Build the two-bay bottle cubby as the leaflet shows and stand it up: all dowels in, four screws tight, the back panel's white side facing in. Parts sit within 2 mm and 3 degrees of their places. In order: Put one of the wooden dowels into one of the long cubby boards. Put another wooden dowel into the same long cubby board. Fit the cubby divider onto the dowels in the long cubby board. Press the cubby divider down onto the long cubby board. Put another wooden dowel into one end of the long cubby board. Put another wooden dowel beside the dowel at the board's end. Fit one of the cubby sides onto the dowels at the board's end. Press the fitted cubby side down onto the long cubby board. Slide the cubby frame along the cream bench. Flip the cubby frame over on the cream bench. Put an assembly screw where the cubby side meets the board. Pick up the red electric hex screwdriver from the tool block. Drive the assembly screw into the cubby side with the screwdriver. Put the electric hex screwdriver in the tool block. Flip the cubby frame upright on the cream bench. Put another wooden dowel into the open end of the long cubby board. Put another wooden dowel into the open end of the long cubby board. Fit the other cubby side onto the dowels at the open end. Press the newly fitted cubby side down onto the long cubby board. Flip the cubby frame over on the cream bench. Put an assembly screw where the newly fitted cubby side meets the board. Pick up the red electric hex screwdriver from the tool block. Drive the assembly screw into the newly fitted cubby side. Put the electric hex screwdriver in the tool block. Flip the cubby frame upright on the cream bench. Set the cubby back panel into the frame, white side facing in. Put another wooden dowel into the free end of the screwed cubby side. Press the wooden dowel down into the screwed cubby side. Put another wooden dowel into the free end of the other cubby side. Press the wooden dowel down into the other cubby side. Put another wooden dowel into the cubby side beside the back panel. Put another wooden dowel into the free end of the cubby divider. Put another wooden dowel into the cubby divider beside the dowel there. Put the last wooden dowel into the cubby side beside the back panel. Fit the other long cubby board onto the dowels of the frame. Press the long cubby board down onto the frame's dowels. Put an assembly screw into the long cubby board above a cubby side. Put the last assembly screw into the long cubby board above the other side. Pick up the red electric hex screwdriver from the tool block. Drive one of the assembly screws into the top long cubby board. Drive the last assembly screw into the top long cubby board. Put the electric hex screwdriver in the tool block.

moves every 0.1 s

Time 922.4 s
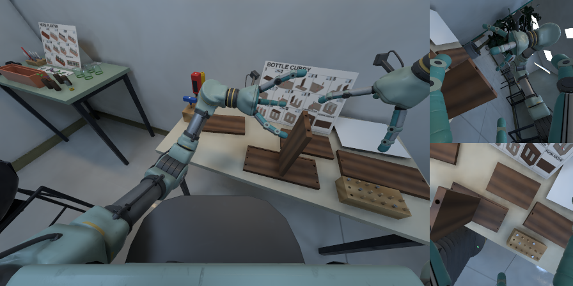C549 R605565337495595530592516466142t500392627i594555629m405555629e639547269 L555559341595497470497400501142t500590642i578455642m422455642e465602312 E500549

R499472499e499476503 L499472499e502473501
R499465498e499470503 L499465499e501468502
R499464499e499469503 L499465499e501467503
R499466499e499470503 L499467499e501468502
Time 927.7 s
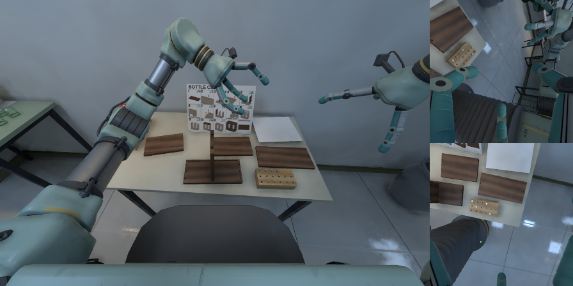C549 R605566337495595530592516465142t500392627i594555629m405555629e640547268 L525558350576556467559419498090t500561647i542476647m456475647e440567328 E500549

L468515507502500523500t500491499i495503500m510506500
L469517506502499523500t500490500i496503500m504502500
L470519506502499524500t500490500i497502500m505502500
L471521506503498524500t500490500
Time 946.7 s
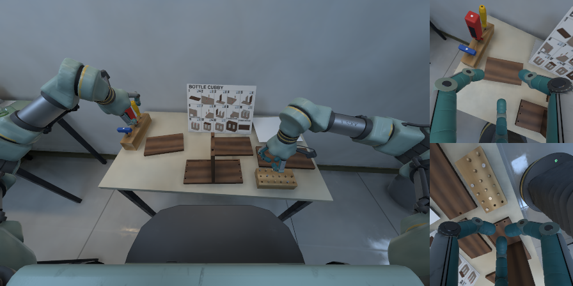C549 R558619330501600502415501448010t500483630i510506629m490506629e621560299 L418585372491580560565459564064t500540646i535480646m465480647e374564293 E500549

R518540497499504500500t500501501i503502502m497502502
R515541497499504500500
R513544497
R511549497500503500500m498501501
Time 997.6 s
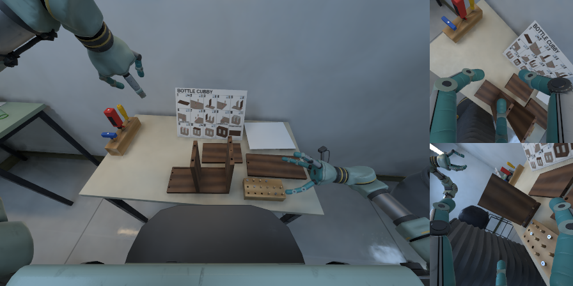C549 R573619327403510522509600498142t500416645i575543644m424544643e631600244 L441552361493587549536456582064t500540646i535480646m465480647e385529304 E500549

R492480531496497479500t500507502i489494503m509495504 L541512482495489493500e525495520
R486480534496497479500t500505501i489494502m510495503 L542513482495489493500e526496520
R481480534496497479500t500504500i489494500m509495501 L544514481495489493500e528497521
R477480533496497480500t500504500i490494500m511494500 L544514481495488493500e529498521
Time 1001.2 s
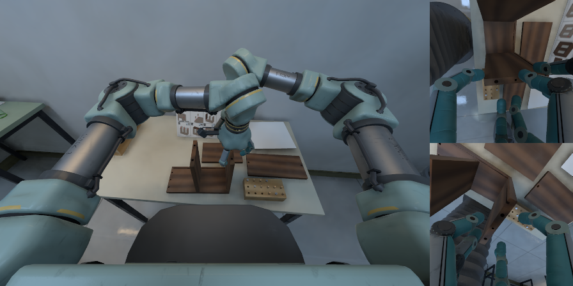C549 R518597343500599484600500498064t500460647i534520646m466520647e581548324 L515597327500599516452486587064t500540646i535480646m465480647e447549330 E500549

hold
R500508499 L499508499
R500519500 L499519499
R500534500 L499533499501500499500
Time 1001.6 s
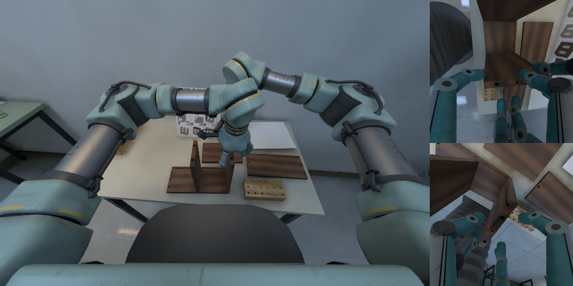C549 R518600344500599484600500498064t500460647i534520646m466520647e581549324 L515600328500599516452486587064t500540646i535480646m465480647e447551330 E500549

R500544500e501533498 L499544499
R500552500e500540497 L499552499e495531497
R499555499 L500555498500500500500e495528497
R499550498 L500550498e498522497
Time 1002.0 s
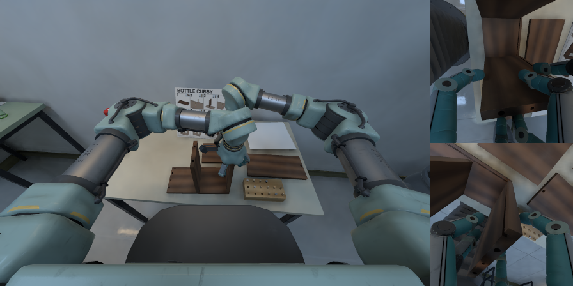C549 R518617344500599484600500498064t500460647i534520646m466520647e582561323 L515617328500599516452486586064t500540646i535480646m465480647e446561329 E500549

R499542498 L500541498e498520497
R500531498501500501500 L499531499e498518497
R500525498 L499525499e498517497
R500520499 L499520499e498516497
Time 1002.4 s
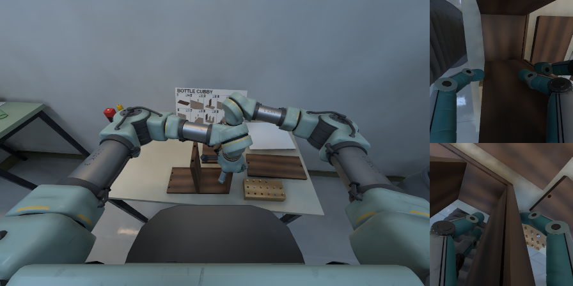C549 R518627344499599485600501498064t500460647i534520646m466520647e581569322 L515627328501599516452486586064t500540646i535480646m465480647e445567328 E500549

R500519498 L499517498e498511498
R500521498 L499519499e499511498
R501523498 L499521500e500510498
R501524498 L499522501e500506499
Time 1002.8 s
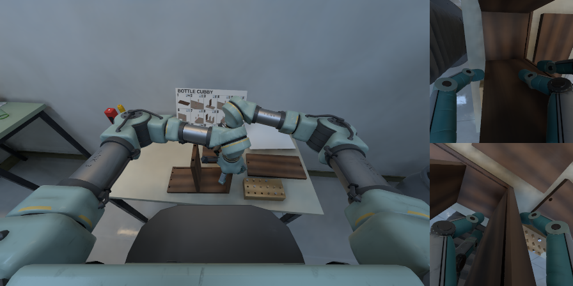C549 R518630346498599488600502498064t500460647i534520646m466520647e582572323 L515630329502599516452487587064t500540646i535480646m465480647e445569329 E500549

R502524497 L499522501e502506499
R502525497 L498523501e501506499
R502525496 L498523501e503510498
R502524496 L498523501
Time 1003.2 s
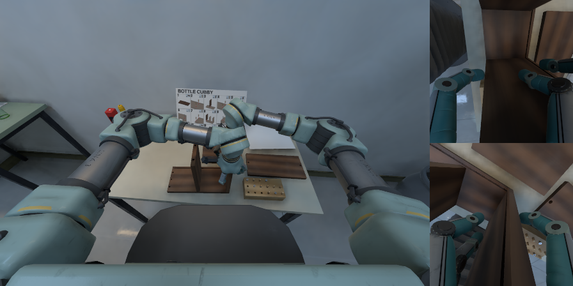C549 R518631348497599490600503498064t500460647i534520646m466520647e582573324 L516631330503599515452489587064t500540646i535480646m465480647e445568331 E500549

hold
hold
L497522502
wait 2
R503515495 L497511502
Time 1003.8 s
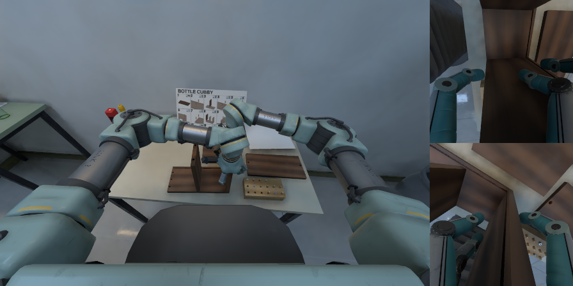C549 R518631348496599491600503498064t500460647i534520646m466520647e583574324 L516631330503599514452489587064t500540646i535480646m465480647e445569331 E500549

R503505495 L497499502
R503494495 L497484502
R502482495494500497500 L498467501
R501465496 L499446500
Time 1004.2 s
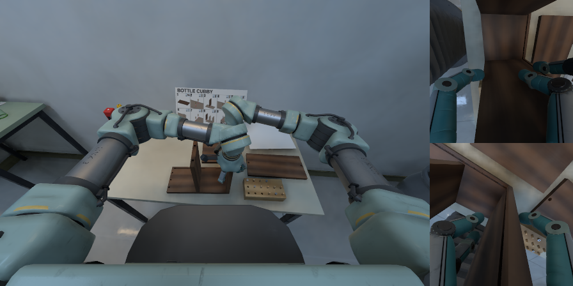C549 R518629344499599486600501498064t500460647i534520646m466520647e582571321 L514626328501599515452487587064t500540646i535480646m465480647e445565328 E500549

R500449496 L500430496t500504500i504497500m496497500
R499439496 L497427495501501500500t500513500i511493500m489493500
R500439496 L494431495501501499500t500520500i518489500m482489500
R500447498 L486442497500503498500t500525500i522487500m478487500
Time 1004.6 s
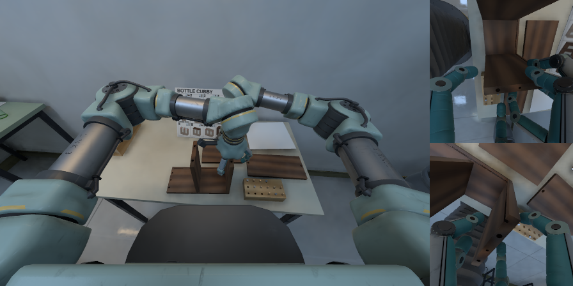C549 R518611344499599485600500498064t500460647i534520646m466520647e582560324 L514604327501599517452486587094t500556647i547472647m453473647e445550330 E500549

R499458499 L478453499500505496500t500526500i524487500m476486500
R499474499 L468463500500508495500t500525498i524486497m476486497
R499486498 L461470500501510493500t500524496i518490496m482490496
L458474500502511492500t500520493
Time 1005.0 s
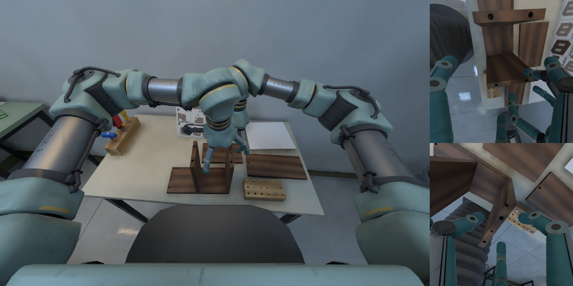C549 R518603344499599484600500497064t500460647i534520646m466520647e582552324 L505593327508598516459488590142t500585645i574457644m426457645e433542328 E500549

L456477499502512492500t500512495
L454478500502513491500t500503498
L451479500503515490500t500498501
L449480500503516489500t500496502
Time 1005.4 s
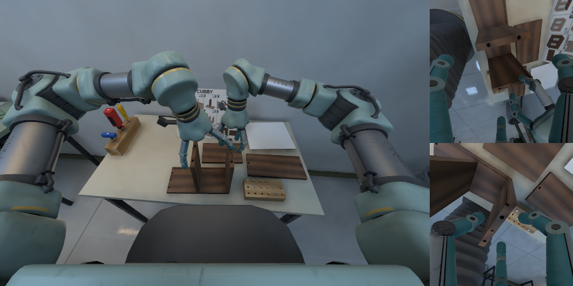C549 R518603344499599484600500498064t500460647i534520646m466520647e582552324 L491586328521596517471490595142t500591642i576456643m424456644e413542323 E500549

L448481500504516489500
L450482501505516489500
L452483501506516488500t500499500
R500499499 L452484501507517488500
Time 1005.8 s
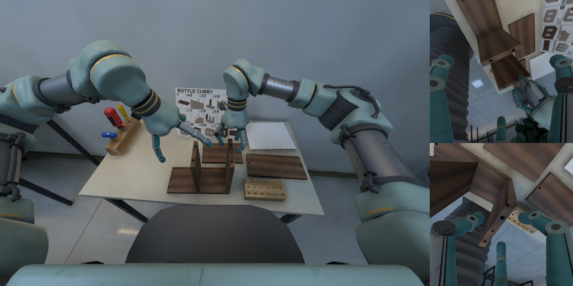C549 R518603344500599484600500498064t500460647i534520646m466520647e582552324 L476580329536592517487487598142t500588643i576456643m424456644e391546311 E500549

L452485501507518487500
L453486501508518487500
L455487502509517486500
L457489502510517486500
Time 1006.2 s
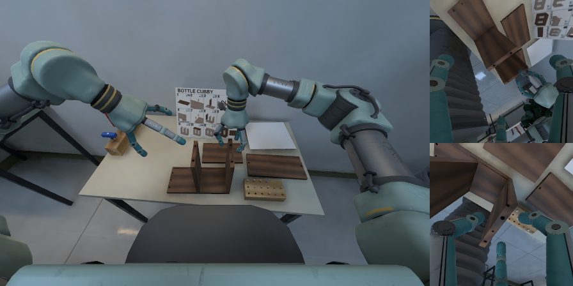C549 R518603344500599484600500498064t500460647i534520646m466520647e582552324 L461576330552584516504480598142t500588643i576456643m424456644e374551294 E500549

L459490502511516486500
L461491502511517486500
L464492502512516486500
L467493503513516486500
